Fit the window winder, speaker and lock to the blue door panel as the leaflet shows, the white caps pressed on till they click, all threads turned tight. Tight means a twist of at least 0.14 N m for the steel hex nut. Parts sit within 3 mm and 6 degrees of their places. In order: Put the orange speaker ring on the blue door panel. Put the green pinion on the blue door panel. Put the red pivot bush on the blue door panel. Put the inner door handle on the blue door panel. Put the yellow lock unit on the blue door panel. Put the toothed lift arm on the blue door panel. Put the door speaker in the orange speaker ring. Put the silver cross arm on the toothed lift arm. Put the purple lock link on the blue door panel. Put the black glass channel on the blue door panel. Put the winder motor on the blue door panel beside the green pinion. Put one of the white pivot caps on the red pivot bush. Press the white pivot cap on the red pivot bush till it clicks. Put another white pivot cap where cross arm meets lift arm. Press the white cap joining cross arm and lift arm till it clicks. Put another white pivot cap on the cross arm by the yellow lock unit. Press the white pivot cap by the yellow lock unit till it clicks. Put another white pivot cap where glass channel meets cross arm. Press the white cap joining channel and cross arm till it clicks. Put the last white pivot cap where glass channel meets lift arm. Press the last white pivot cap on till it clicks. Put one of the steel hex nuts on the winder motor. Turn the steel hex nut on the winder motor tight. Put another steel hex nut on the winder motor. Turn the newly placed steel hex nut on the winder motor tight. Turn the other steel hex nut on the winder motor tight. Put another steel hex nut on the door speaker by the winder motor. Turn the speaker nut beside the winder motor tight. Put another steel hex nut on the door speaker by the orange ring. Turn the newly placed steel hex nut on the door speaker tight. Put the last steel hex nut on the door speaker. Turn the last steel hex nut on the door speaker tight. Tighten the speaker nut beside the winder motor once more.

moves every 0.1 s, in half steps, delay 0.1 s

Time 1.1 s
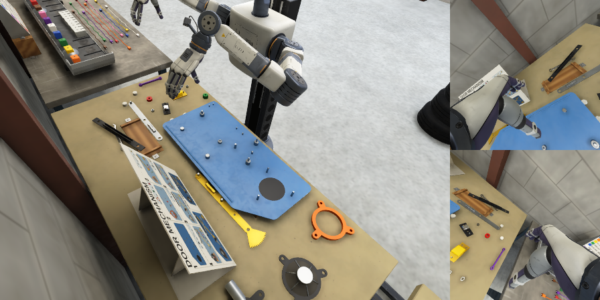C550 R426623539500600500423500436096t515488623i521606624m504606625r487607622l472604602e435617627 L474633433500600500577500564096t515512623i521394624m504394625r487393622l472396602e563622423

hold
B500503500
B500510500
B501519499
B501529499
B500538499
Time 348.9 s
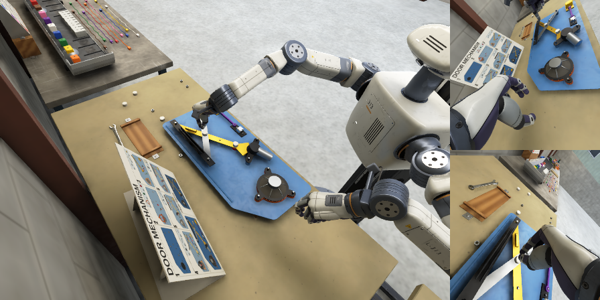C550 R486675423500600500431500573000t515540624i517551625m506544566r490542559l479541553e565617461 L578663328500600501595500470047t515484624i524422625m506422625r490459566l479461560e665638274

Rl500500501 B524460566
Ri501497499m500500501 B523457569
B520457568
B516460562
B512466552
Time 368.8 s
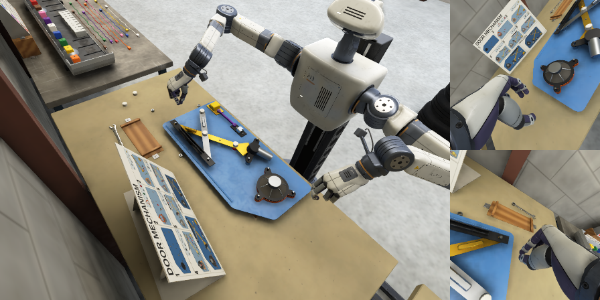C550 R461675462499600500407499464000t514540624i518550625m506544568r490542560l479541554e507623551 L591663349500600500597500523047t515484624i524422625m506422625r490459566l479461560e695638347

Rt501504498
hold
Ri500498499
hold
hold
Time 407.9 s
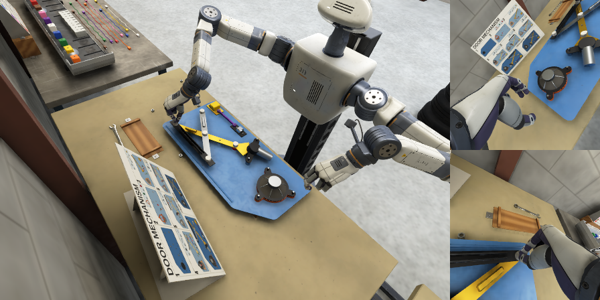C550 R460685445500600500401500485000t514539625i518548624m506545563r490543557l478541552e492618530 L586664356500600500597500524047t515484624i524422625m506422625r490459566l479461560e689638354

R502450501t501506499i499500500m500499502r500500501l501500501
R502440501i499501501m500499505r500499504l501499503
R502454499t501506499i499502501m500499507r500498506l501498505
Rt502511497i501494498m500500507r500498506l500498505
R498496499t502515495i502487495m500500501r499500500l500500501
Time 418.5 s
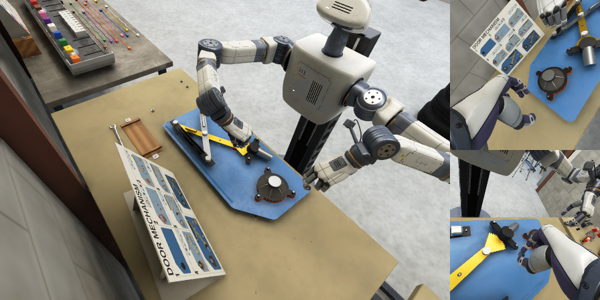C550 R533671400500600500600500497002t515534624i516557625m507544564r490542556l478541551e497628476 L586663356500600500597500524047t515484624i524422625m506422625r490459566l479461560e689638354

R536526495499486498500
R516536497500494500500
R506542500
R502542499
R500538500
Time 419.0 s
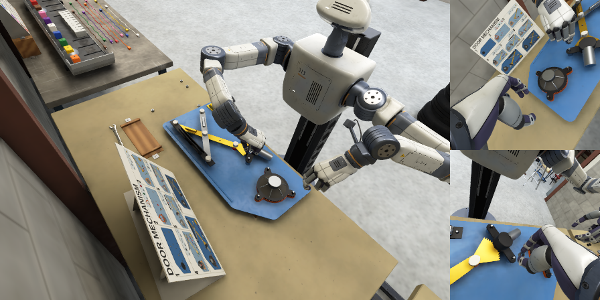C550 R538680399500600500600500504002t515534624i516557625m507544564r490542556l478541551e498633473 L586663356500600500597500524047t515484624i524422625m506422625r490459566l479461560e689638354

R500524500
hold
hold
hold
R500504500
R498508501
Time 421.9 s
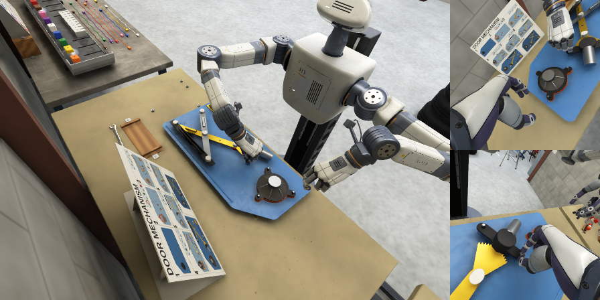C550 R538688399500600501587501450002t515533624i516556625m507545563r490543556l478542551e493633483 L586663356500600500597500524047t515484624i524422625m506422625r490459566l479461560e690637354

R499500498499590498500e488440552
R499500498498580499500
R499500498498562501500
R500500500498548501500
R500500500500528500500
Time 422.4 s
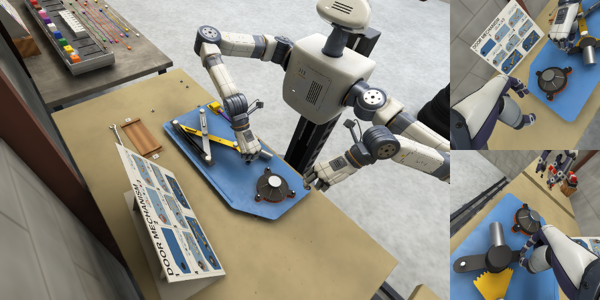C550 R538688399500600500549500413003t512533624i516556625m507545563r490543556l478542551e493619491 L586663356500600500597500524047t515484624i524422625m506422625r490459566l479461560e689638354

Rt506512496i501492497
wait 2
Rt504506499i501496499
Rt500500501i500499500
Rt500498500i500502500
Rt500496500i499504500
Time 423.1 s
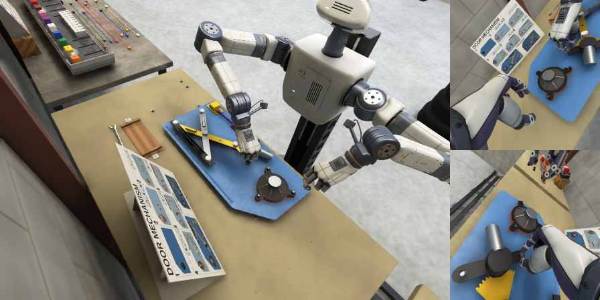C550 R538688399500600500545500411004t512532625i516557625m507545563r490543556l478542551e493618491 L586663356500600500597500524047t515484624i524422625m506422625r490459566l479461560e689638354

Rt501492500i499510500m500500502r500499502l500499501
Rt502494500i499510500m500497504r500499504l501497503
Rt502498500i499507500m500500505l500499504
Rt502501500i500502500m500498505r500499506l501499503
Rm500500506l501499506
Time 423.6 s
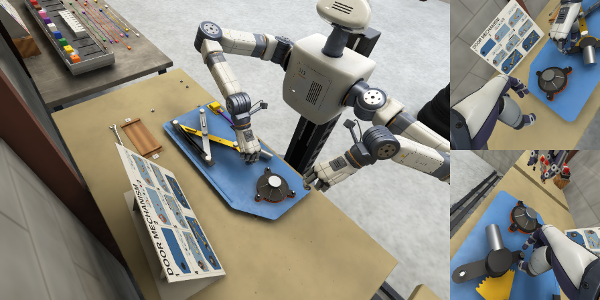C550 R538688399500600500545500411015t514526624i515568625m507544568r490541561l478540554e493618491 L586663356500600500597500524047t515484624i524422625m506422625r490459566l479461560e689638354

Rm500500505r500499505
Rt501500500m499501504r500499503
Rr500500502
Rm500500502r500500501
R500500500500496500500
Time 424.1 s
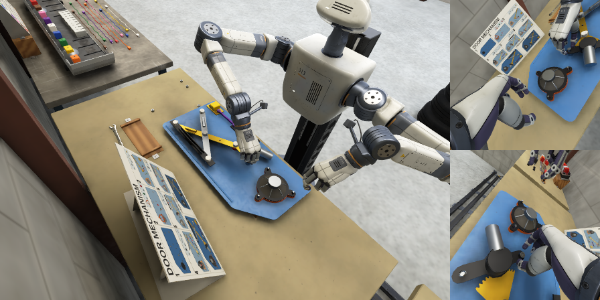C550 R538688399500600500545500411014t515526624i515567625m506544573r490540566l479539559e493618491 L586663356500600500597500524047t515484624i524422625m506422625r490459566l479461560e689638354

R497498505500472500500m500500501
R497498509500446500500
R494498508500430500500
R495500504500424500500e500558473
R496500499500422500500
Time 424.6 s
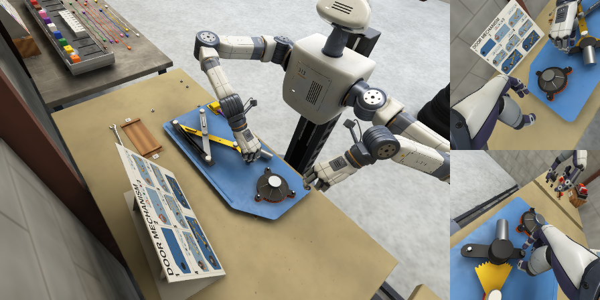C550 R537687400500600500582501442014t515526624i515567625m506543574r490540566l479539559e491629489 L586663356500600500597500524047t515484624i524422625m506422625r490459566l479461560e689638354

R494500500500428500500
R484500501500452500500e510518470
R473500502
R470502497
R470502492
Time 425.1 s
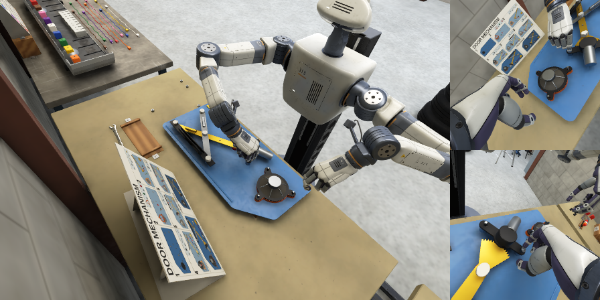C550 R533687400500600500595500467018t515526624i515576626m506544574r490540566l479539559e493634484 L587663356500600500597500524047t515484624i524422625m506422625r490459566l479461560e689638354

R474504491i500490499
R479502494i501488498
R489502503i501487498
R498500509i501494499
R508500514i500501500
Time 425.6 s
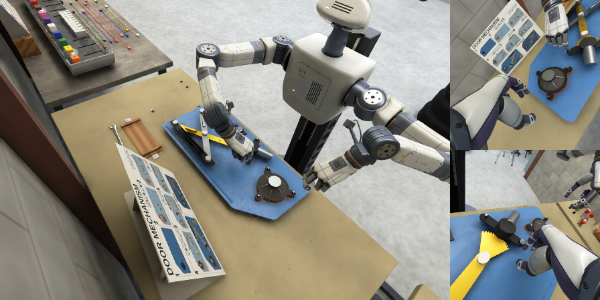C550 R530687400500600500594500467012t515526624i515563625m506543574r490540566l479539559e493635484 L586663356500600500597500524047t515484624i524422625m506422625r490459566l479461560e689638354

R515502514i500504501
R518502518
R522500518i499507502
R523500514i499509502
R521502506i499511502e499494504
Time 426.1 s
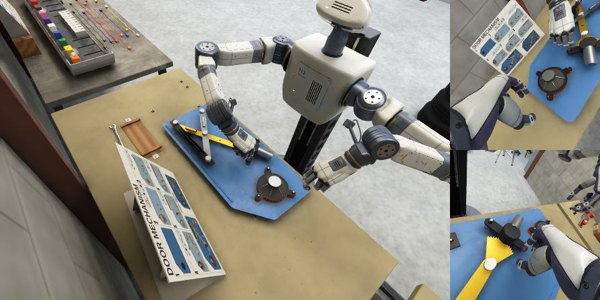C550 R533687403499600500594501467010t515526624i516560624m506543574r490540566l479539559e492634487 L586663357500600500597500524047t515484624i524422625m506422625r490459566l479461560e689638354

R513502496i498513502e501494498
R505500488i498512502e503498491
R495500483i498508501e503500491
R487500483i499503500
R480500481i499499500
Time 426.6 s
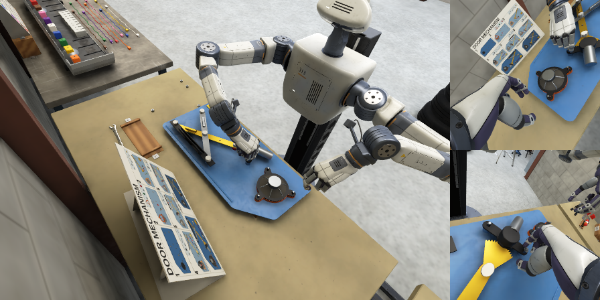C550 R534687401500600500594500467019t515526624i514577627m506544574r490540566l479539559e493634484 L586663356500600500597500524047t515484624i524422625m506422625r490459566l479461560e690637354

R478502484i500495499
R480502489i500491499
R484502494i501489499
R492500502i501491499
R500500508i501492499
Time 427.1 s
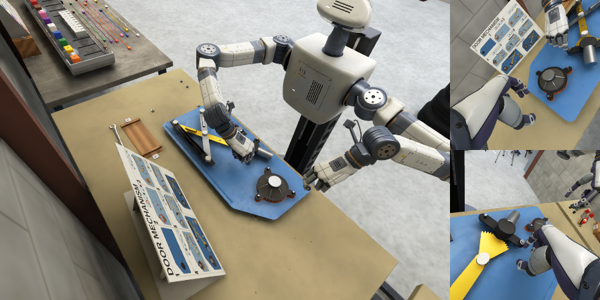C550 R530688399500600500594500467014t515526624i515568625m506543574r490540566l479539559e493635483 L586663356500600500597500524047t515484624i524422625m506422625r490459566l479461560e690637354

R508500514
R513500517
R518500518
R522502518i500504501
R523502514i499507501
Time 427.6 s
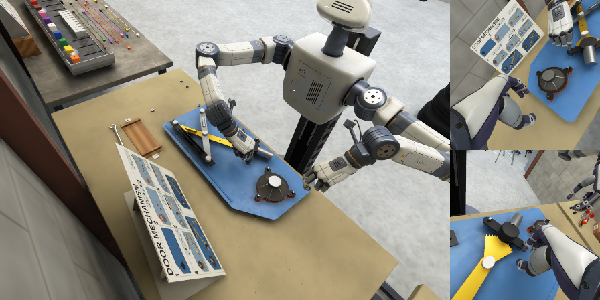C550 R533688403499600500594501466010t515526624i516559623m506543574r490540566l479539559e492635486 L586663356500600500597500524047t515484624i524422625m506422625r490459566l479461560e690637355

R519502507i499509502e499494504
R511500497i498511502e501494498
R503500491i498512502e503496491
R495500483i498511502
R489500478i498512502
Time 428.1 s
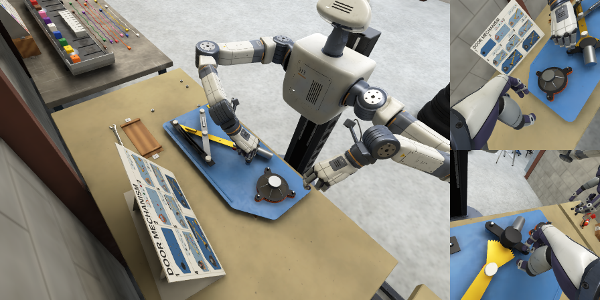C550 R534688403500600501595501467013t515526624i517565625m506544574r490540566l479539559e492634486 L586663357500600500597500524047t515484624i524422625m506422625r490459566l479461560e689638354

R483500472i497512502
R478500469i497511501
R476502470i495510501
R477502472i493508501
R484504474
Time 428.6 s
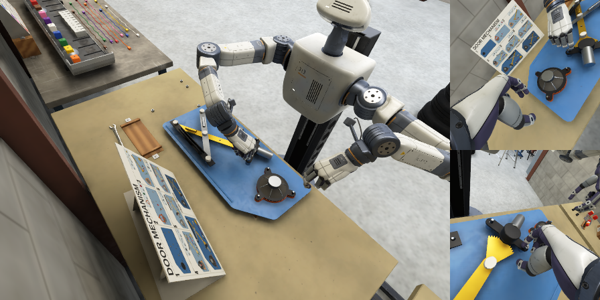C550 R531687402500600502595500470017t515526624i520573627m506544574r490540566l479539559e493635484 L587663358500600500597501524047t515484624i524422625m506422625r490459566l479461560e689638354

R489504478i491503500
R497504484i490501499
R503504489i490499499
R501504489i491499499
Ri492500499
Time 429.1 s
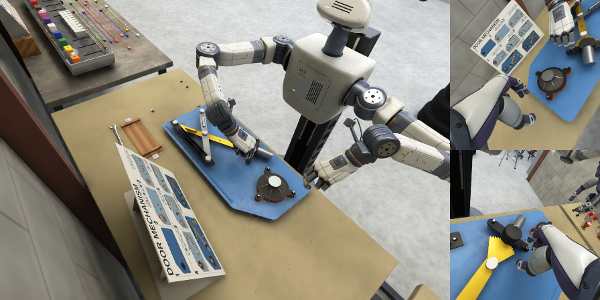C550 R533688404500600501595500469015t515526624i515569626m506544574r490540566l479539559e492635485 L587663357500600500597500524047t515484624i524422625m506422625r490459566l479461560e689638354

Ri493500499
hold
hold
R498502486i495500499
R504502493
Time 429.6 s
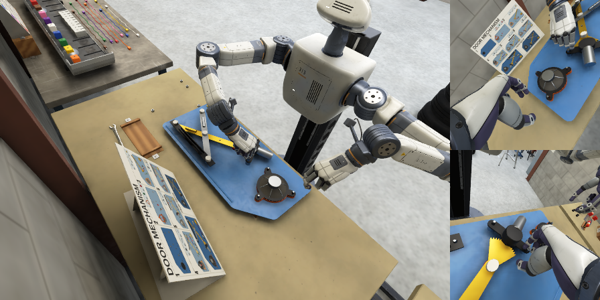C550 R533688404500600501595500469015t515526624i514568626m506543574r490540566l479539559e492635486 L587663357500600500597500524047t515484624i524422625m506422625r490459566l479461560e689638354

R508502493e499488504
R509502495e500494500
R506500492e501494498
R501500489
R493500483
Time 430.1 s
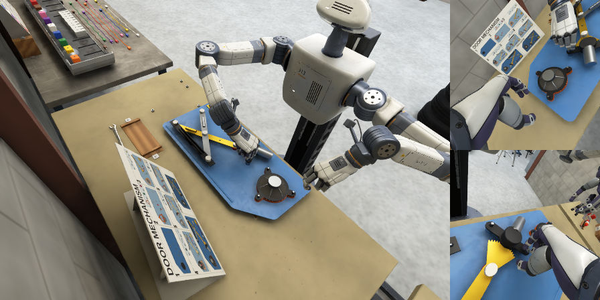C550 R535688403500600501595501467014t515526624i515566625m506543574r490540566l479539559e492634486 L586663357500600500597500524047t515484624i524422625m506422625r490459566l479461560e689638354

R487500477i495504500
R479500473
R472500471
R473504479i497493498
R479502494i498489498
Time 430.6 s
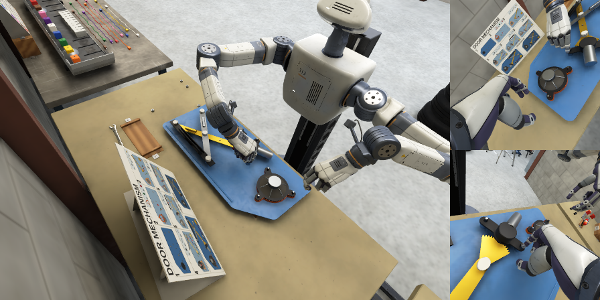C550 R531688398500600501594501467018t515526624i514574626m506543574r490540566l479539559e493635483 L586664356500600500597500524047t515484624i524422625m506422625r490459566l479461560e689638354

R491500505i498491498
R500500508i499494499
R510500512i499497500
R515502516
R520502519
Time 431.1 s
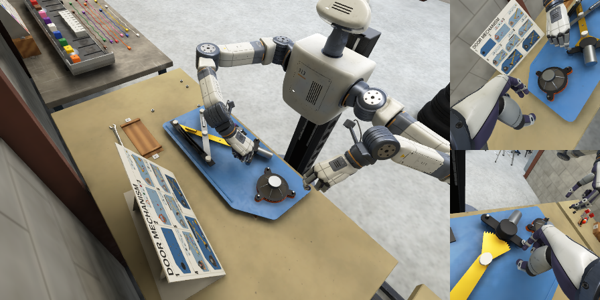C550 R531688400499600500594500466011t515526624i515562624m506543574r490540566l479539559e493635485 L586664356500600500597500524047t515484624i524422625m506422625r490459566l479461560e689638354

R522502518i498505501
R522502512i498508502
R518502505i497511502
R513502496i497513502
R505500490i497515502e503494491
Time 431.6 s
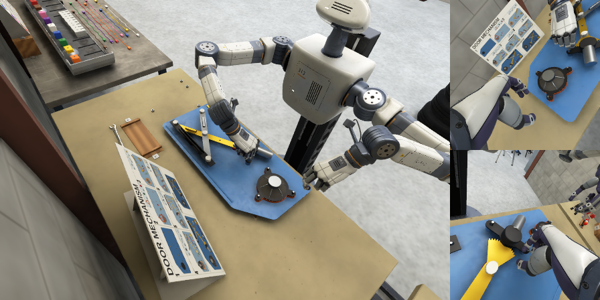C550 R534688403499600500594501467010t515526624i516560624m506544574r490540566l479539559e492635487 L586663357500600500597500524047t515484624i524422625m506422625r490459566l479461560e689638354

R497500484i497516502e506496484
R489502476i497515502e505498488
R484502474i497512502
R479502471i495512502
R478502469i495511501
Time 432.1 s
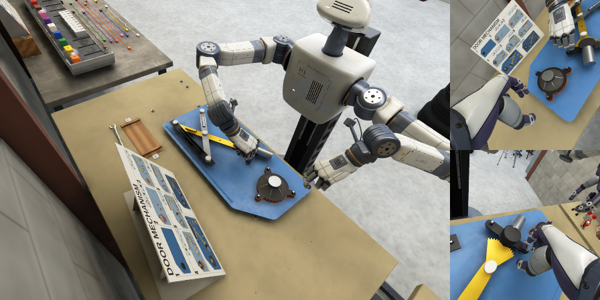C550 R533688403500600502595500469016t515526624i518570626m506544574r490540566l479539559e493635484 L587663358500600500597500524047t515484624i524422625m506422625r490459566l479461560e689638354

R478504469
R480504468i493506500
Ri491503499
R488504474i490500499
R489504476i490498499
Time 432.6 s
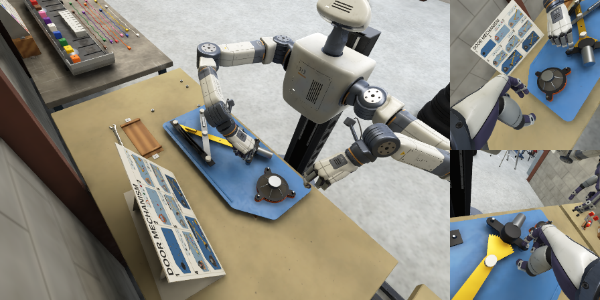C550 R531688403500600502596500470018t515526624i520575627m506544574r490540566l479539559e493635483 L587663357500600500597500524047t515484624i524422625m506422625r490459566l479461560e689638354

R492504481i490497499
R497504484i490495499
R500504487i491495498
R501504489i493495498
R502502491i493496498
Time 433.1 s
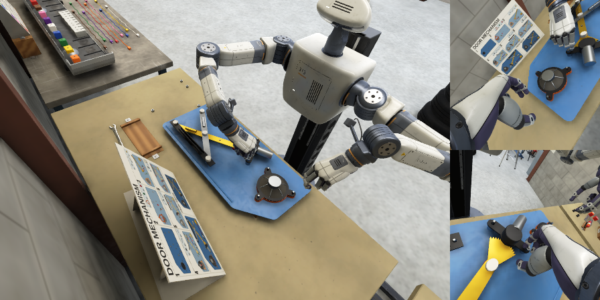C550 R534688404500600501595500469015t515526624i514569626m506543574r490540566l479539559e492635485 L587663357500600500597500524047t515484624i524422625m506422625r490459566l479461560e689638354

R502502493i494496499
R505502496
R505502496i494498499
R505502496
R502500493i494500499
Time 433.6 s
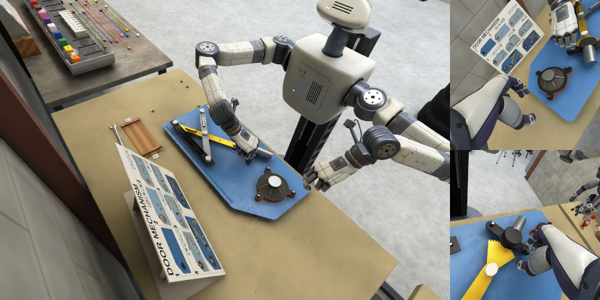C550 R535688403500600500594500467013t515526624i515565625m506543574r490540566l479539559e492635486 L586663356500600500597500524047t515484624i524422625m506422625r490459566l479461560e689638354

R499500490i494501499
R496500487i494502499e503496491
R490500482e503496491
R485500479i494503499e505496488 Le500500500
R480500475e503502491
